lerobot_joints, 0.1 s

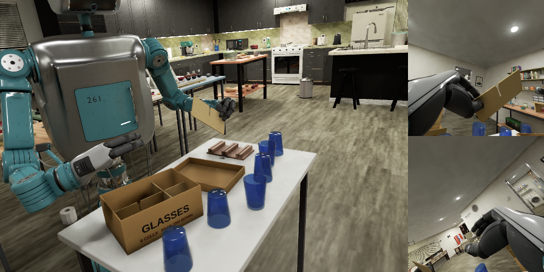R joints 31 12 -6 80 115 -65 -14, 523 -78 282, -26 97 0, 88 24 42, 30, tips 15 25 125, 21 69 125, 4 69 125. L joints -27 26 27 117 140 -37 -55, 387 313 230, 56 -78 -29, -71 -27 -64, 0, tips 16 -39 123, 20 -52 124, 2 -49 125. Torso joints 285. Base. Camera 1121 -294 498, -77 55 -33, 60 79 -8
{"right_j1.pos": 30.6, "right_j2.pos": 12.2, "right_j3.pos": -6.2, "right_j4.pos": 80.4, "right_j5.pos": 114.8, "right_j6.pos": -64.8, "right_j7.pos": -14.0, "right_grip.pos": 31, "right_thumb_x.pos": 14.7, "right_thumb_y.pos": 24.7, "right_thumb_z.pos": 124.7, "right_index_x.pos": 21.1, "right_index_y.pos": 69.2, "right_index_z.pos": 125.4, "right_middle_x.pos": 4.1, "right_middle_y.pos": 69.2, "right_middle_z.pos": 125.1, "left_j1.pos": -27.5, "left_j2.pos": 26.3, "left_j3.pos": 26.5, "left_j4.pos": 117.3, "left_j5.pos": 139.7, "left_j6.pos": -37.2, "left_j7.pos": -55.2, "left_grip.pos": 0, "left_thumb_x.pos": 15.5, "left_thumb_y.pos": -39.4, "left_thumb_z.pos": 122.5, "left_index_x.pos": 20.2, "left_index_y.pos": -51.7, "left_index_z.pos": 124.5, "left_middle_x.pos": 2.2, "left_middle_y.pos": -49.0, "left_middle_z.pos": 124.5, "t1.pos": 285.2, "forward.pos": 0.0, "left.pos": 0.0, "turn_left.pos": 0.0}

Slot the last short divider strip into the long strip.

{"right_j1.pos": 30.6, "right_j2.pos": 12.2, "right_j3.pos": -6.2, "right_j4.pos": 80.3, "right_j5.pos": 114.8, "right_j6.pos": -64.9, "right_j7.pos": -14.1, "right_grip.pos": 31, "right_thumb_x.pos": 14.8, "right_thumb_y.pos": 25.3, "right_thumb_z.pos": 123.9, "right_index_x.pos": 21.1, "right_index_y.pos": 69.3, "right_index_z.pos": 125.4, "right_middle_x.pos": 4.1, "right_middle_y.pos": 69.2, "right_middle_z.pos": 125.9, "left_j1.pos": -17.8, "left_j2.pos": 23.2, "left_j3.pos": 16.0, "left_j4.pos": 114.6, "left_j5.pos": 140.9, "left_j6.pos": -38.2, "left_j7.pos": -53.8, "left_grip.pos": 0, "left_thumb_x.pos": 17.6, "left_thumb_y.pos": -65.4, "left_thumb_z.pos": 109.5, "left_index_x.pos": 19.4, "left_index_y.pos": -32.0, "left_index_z.pos": 114.3, "left_middle_x.pos": 4.9, "left_middle_y.pos": -38.2, "left_middle_z.pos": 117.8, "t1.pos": 285.7, "forward.pos": 0.0, "left.pos": 0.2, "turn_left.pos": 0.0}
